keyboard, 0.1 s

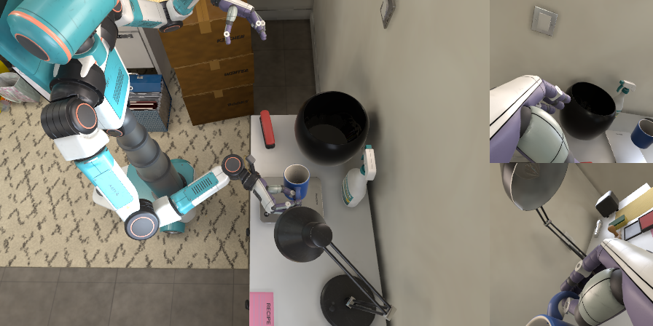R 111 980 316, 99 12 -1, -1 0 -100, 2, tips 9 38 121, 21 53 120, 5 57 124, -13 54 119, -28 56 107. L -34 808 795, 12 55 -83, -98 -4 -17, 93, tips 15 10 122, 21 -103 119, 4 -105 123, -13 -106 119, -28 -101 98. Camera 1168, -4 91 41, 100 5 0

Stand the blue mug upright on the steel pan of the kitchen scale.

R> f16 s3 i2 x2 middle 0 -1 -1
